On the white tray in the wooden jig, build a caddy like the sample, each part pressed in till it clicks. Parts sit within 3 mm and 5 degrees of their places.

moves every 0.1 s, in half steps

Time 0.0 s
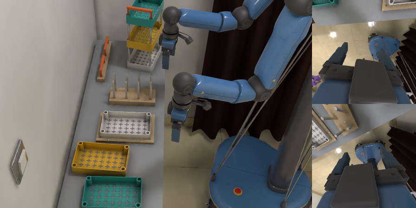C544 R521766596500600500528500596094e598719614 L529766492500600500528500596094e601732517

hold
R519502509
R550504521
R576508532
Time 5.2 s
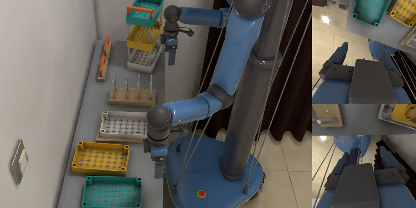C544 R523776616500600500485500599094e601723631 L508766453500600500485500599094e563732505

L475500564501502502460
L469498584499502502460
L466500596499504504500
L463500601502504506460
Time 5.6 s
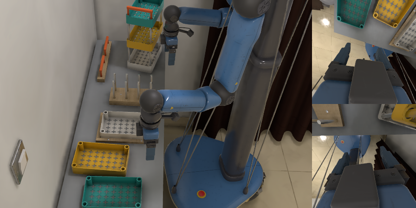C544 R523776616500600500485500599094e601723631 L500766473498600499488500599071e566733511

L461502601502504506460
L461502599502504506466
L461502599
L461500599501502504500
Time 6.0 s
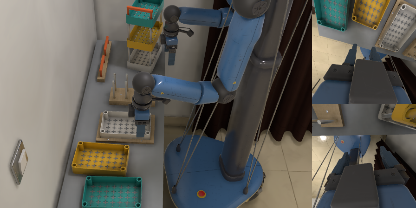C544 R523776616500600500485500599094e601723631 L491767494495600499490500599035e568733514

L461500599500504506500
L461500601502504506500
L461500601502504506500
L461500599502504506500
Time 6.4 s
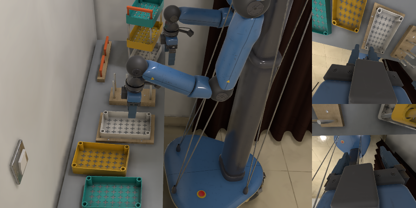C544 R523776616500600500485500599094e601723631 L483767516490600499493500600030e565733516

L461500599501504504500
L459500600501504504500
L459500600502504506500
L461500599502504506500
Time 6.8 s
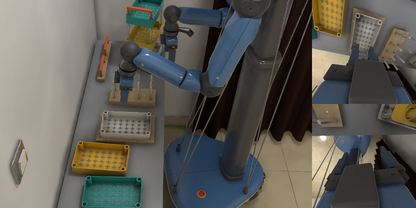C544 R523776616500600500485500599094e601723631 L474767538487599499496500600030e557732521

L461500599501504504500
L459500600501502504500
L461502601502502506500
L462508599502504506500
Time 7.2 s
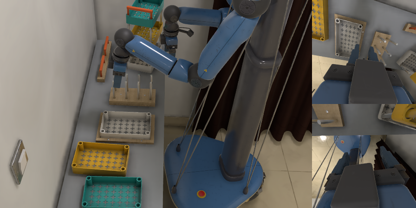C544 R523776616500600500485500599094e601723631 L465768560484599500498500600030e547728528

L461516595499504504500
L466540581499504504500
L473566564502504506500
L484580538502504506500
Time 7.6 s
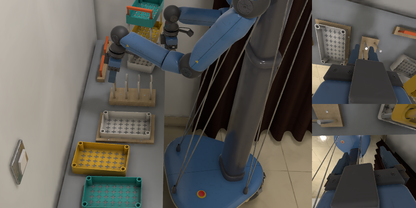C544 R523777617500600500485500599094e601723631 L458778576481598500501501600030e540724537

L492582515
L498574501
L499558498501502502500
L499532498
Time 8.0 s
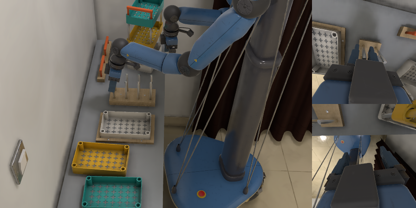C544 R523776616500600500485500599094e601723631 L458793577480598500502501600030e538723538

hold
hold
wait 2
L502500499
L502500501500500500470
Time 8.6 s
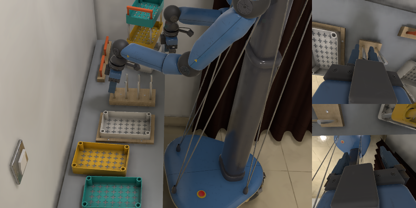C544 R523776616500600500485500599094e601723631 L458793577479598500502500600030e539723538

hold
L501500502
hold
hold
